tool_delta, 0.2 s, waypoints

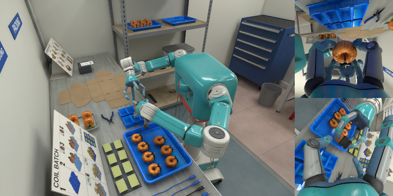R -79 593 846, 25 62 -75, -95 0 -31, 75, tips 0 -45 123, 96 0 108, 0 44 123, -94 0 111. L -58 633 796, -27 51 82, -62 55 -55, 56, tips 0 37 122, 34 0 123, 0 -33 123, -35 0 123. Base. Camera 1604, -1 58 81, 100 2 0

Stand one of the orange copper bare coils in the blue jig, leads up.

R499501501500500500499t500501500i500500500m500501500r497500498 L499501500500500500485t500482494i473496490m505526490r525496491 B500503469
